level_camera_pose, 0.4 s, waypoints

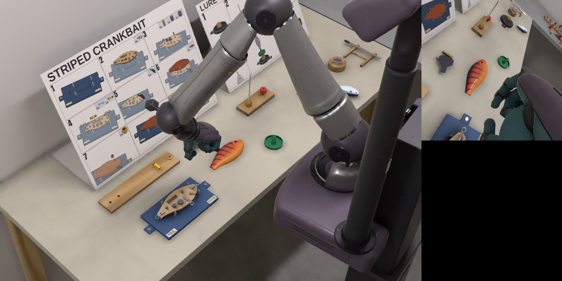R -23 1271 1193, -3 100 -4, 68 5 73, 8, tips 17 30 106, 18 64 108, 6 43 74, -10 41 66, -21 39 60. Base. Camera 1408, 0 71 70, 100 -1 0
R494818548497600496568505573008t500500500i500500500m500500500r500500500l500500500 B500500500

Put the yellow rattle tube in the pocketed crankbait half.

R464837564496600496568505573008
